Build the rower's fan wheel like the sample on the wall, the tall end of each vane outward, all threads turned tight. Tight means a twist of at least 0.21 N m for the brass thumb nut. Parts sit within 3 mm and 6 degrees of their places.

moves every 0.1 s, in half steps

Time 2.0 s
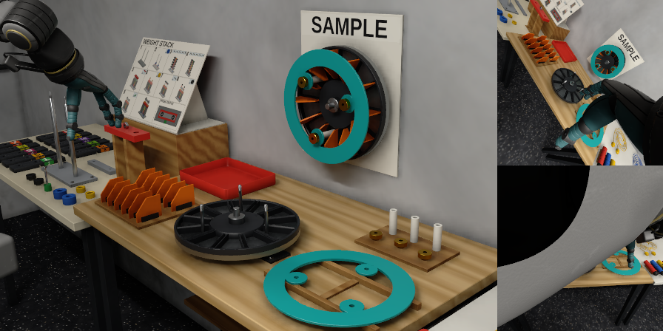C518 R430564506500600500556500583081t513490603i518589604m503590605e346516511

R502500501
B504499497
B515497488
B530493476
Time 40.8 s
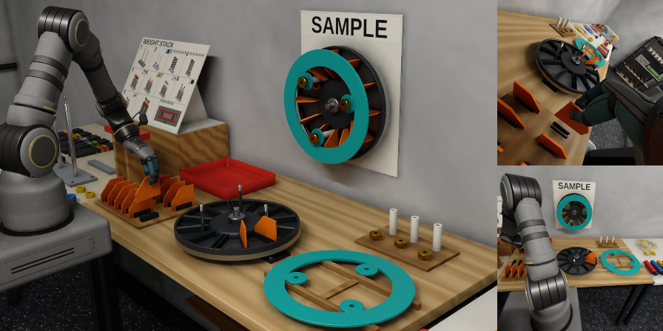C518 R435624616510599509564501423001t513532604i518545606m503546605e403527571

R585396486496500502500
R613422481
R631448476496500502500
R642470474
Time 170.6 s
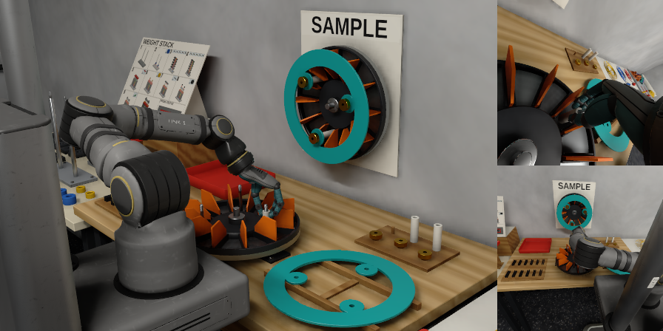C518 R506634572500600500596500473010t512527605i518548605m503551605e422567528

hold
Rt500507498
Rt501508498i499498500
hold
Rt500504499i500499500m500498499
Rt499500500i501500500m500499500
Rt500499500i501501500m500501500
R501500498t500498500i500502500m500502500
Rt500498500i500503500m500503500
Rt500497500i500504500m500503500
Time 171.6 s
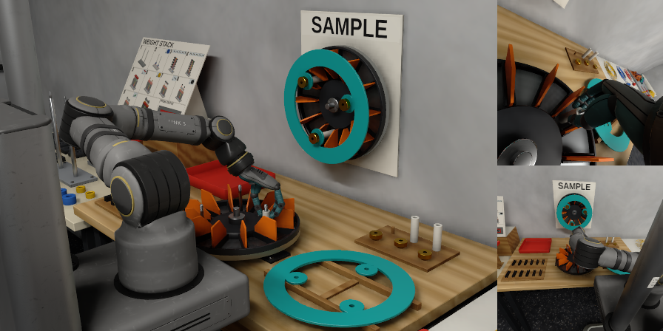C518 R506635572500600500596500473015t512525605i518551605m503554605e422567528

Rt500492500i500509500m500508500
R503498499i500509500m500506500
Rt500495500i499507500
hold
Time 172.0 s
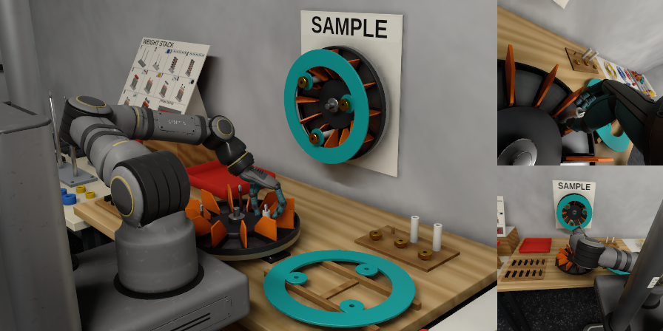C518 R506635572500600500596500473029t512518605i518560605m503560605e422567528

hold
hold
R501490498
R501472498
R508446498500496500500e498478492
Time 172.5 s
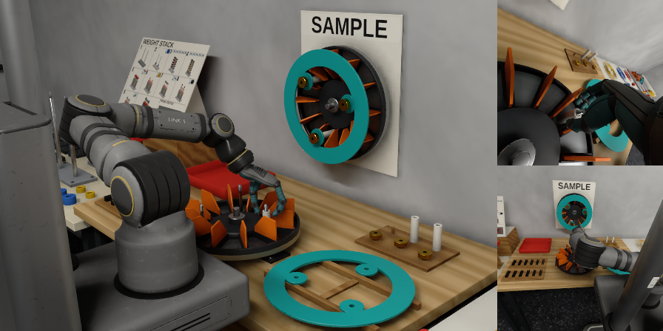C518 R506632572500600500596500473030t512518605i518561605m503560605e422566527

R520418499500488500500e504464491
R550416497500478500500
R586438492500466500500
R619470490500458500500
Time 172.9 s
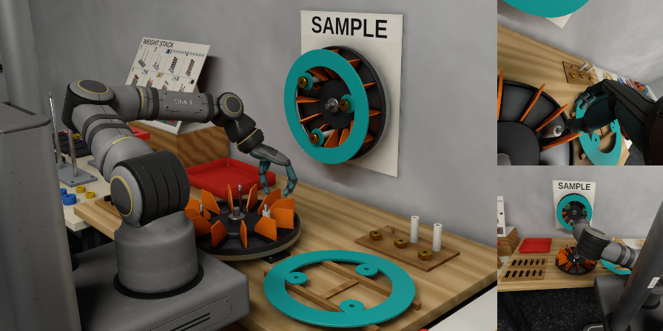C518 R514620571500600500599500486030t512518605i518561605m503560605e424559527

R635490488500452500500
R639498489500450500500
R639500489500450500500
R639500489501450498500
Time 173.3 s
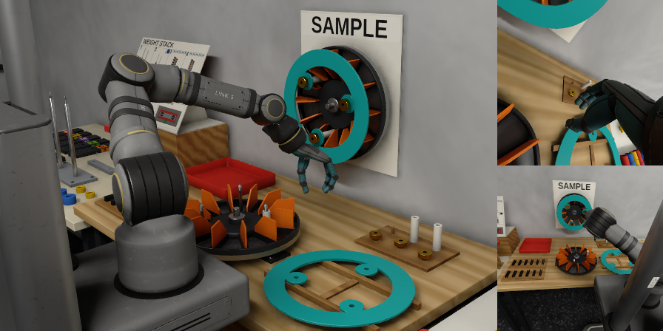C518 R536620569499600499599501514030t512518605i518561605m503560605e442549530

R639500489501450498500
R639498489503450499500
R639498489503450499500
R641496490503452499500e655498461
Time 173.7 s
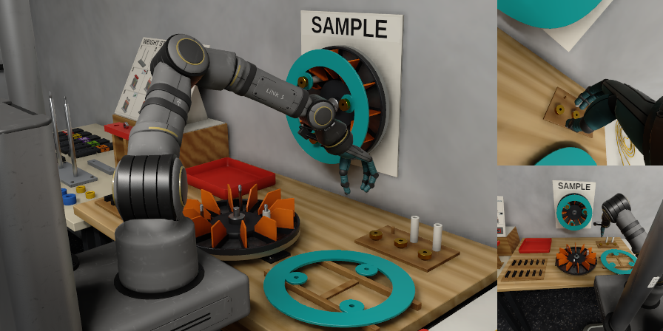C518 R556620568499600499593501537030t512518605i518561605m503560605e468541526

R641498490503452499500
R635508491503452499500
R631526490503450499500
R609546490503454499500
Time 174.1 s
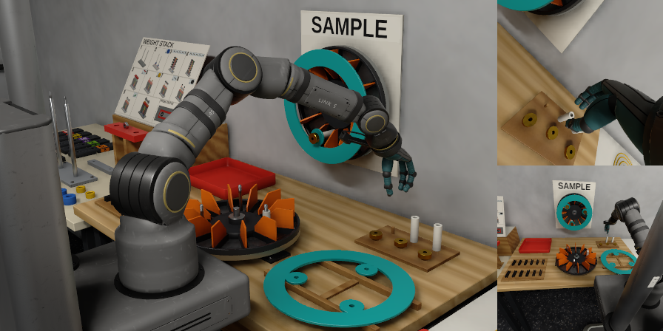C518 R578621566500600499579501561030t512518605i518561605m503560605e492546520

R578562494502460501500
R545564496502470501500
R520552499502480501500
R507534500
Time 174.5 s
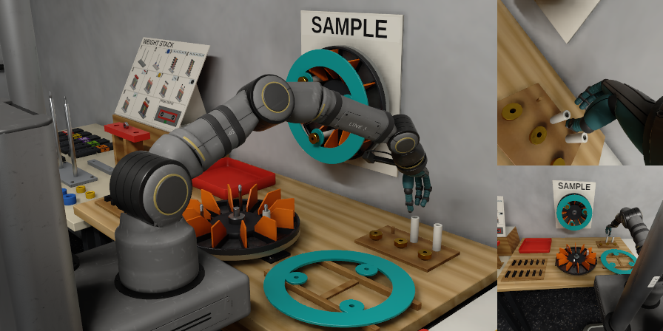C518 R589631565500600499566501576030t512518605i518561605m503560605e505558515

R500518500
hold
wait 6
R498500499
hold
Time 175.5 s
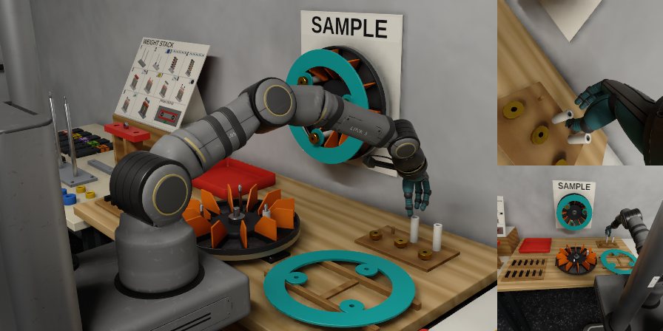C518 R589633566500600500565500576030t512518605i518561605m503560605e506560515

hold
hold
R500506500
R500516500
R500528500
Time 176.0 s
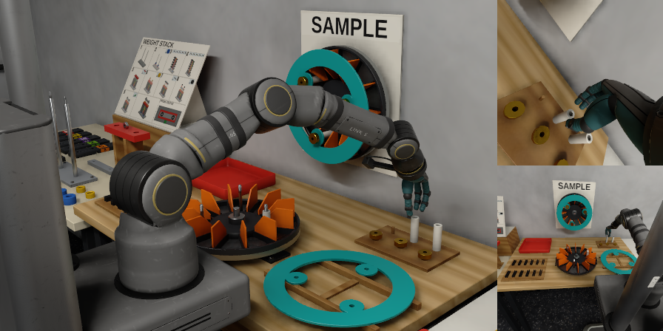C518 R588634566500600500565500576030t512518605i518561605m503560605e506560515

R500532500
R500528500
R500522500
hold
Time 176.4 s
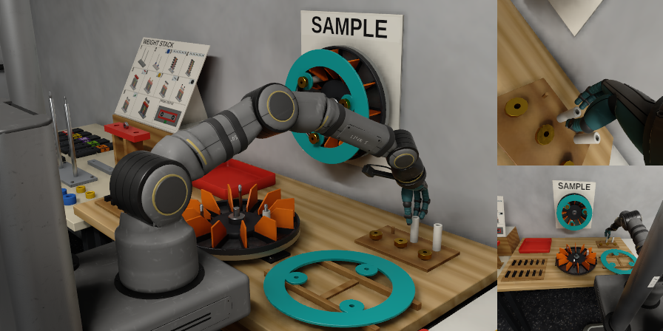C518 R588639566500600500565500576030t512518605i518561605m503560605e507562515

hold
hold
hold
Rt501507500i500495500m500495500
hold
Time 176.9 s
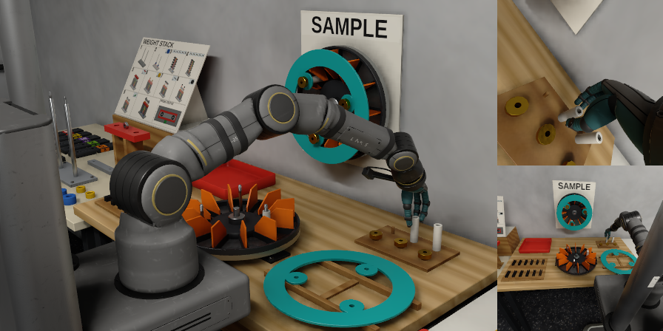C518 R588640566500600500565500576025t512521605i517558605m503558605e507563515

Rt501507500i500495500m500495500
Rt500506500i500495500m500495500
Rt500506500i500495500m500495500
Rt500506500i500495500m500495500
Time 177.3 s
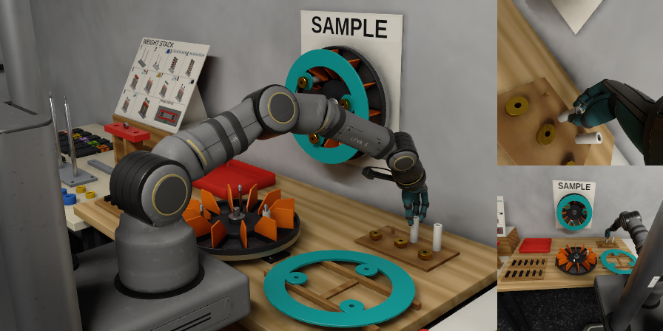C518 R588640566500600500565500576013t513527605i518553606m503553605e507563515

Rt500501499m500499500
Rt500506498i500497499m500499499
Rt500509497i500496498m500498499
Rt500508498i500497499m500498499
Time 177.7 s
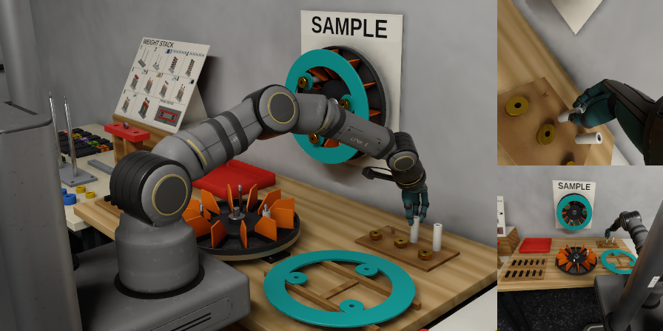C518 R588640566500600500565500576011t513528605i518551605m503553605e507563515

R500490500t500505498i500498499
R500472500
R500442500
R498406499500498500500
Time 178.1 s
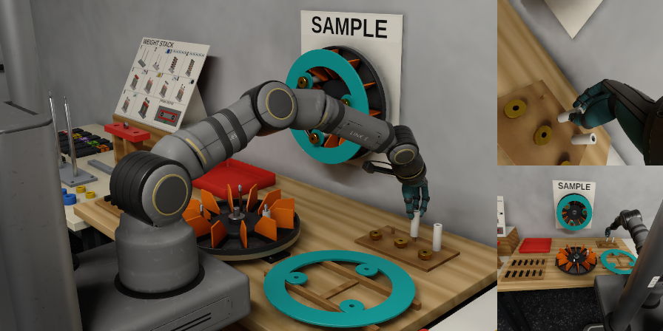C518 R588635566500600500565500576011t513528604i518551605m503553605e507561515

R485384505500496500500e468442501
R462376514500494500500e453428503
R433392525500492500500e436420506
R405418536500492500500e425418506
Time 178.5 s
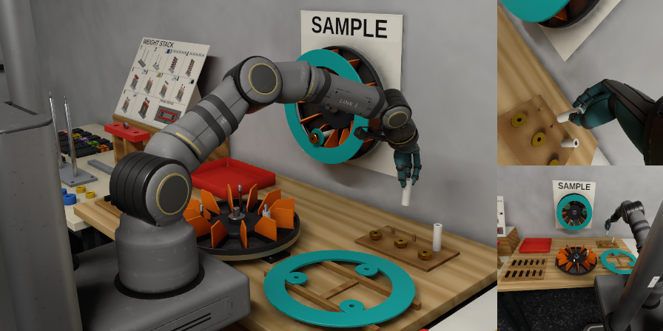C518 R582616569500600500562500578011t513528604i518551605m503553605e500550515

R385448544500492500500e417424506
R373472548500492500500t501505499e416434504
R369486550500490500500t501506499i500497500m500497499e420444502
R369494550499490502500t501505499
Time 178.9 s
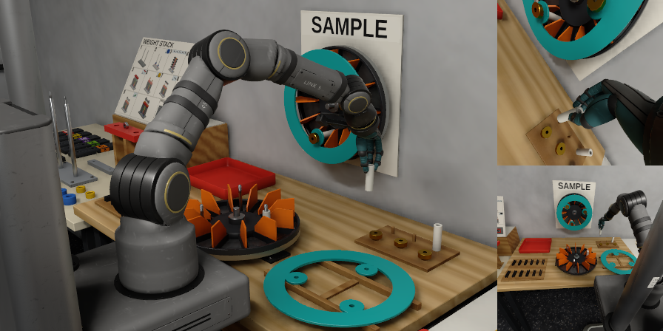C518 R561611577501600500558499581011t513529604i518552605m503553605e486538516

R369498550499490502500t500504499i500498499
R369500550499492502500
R368500552500492500500
R368500552500492500500
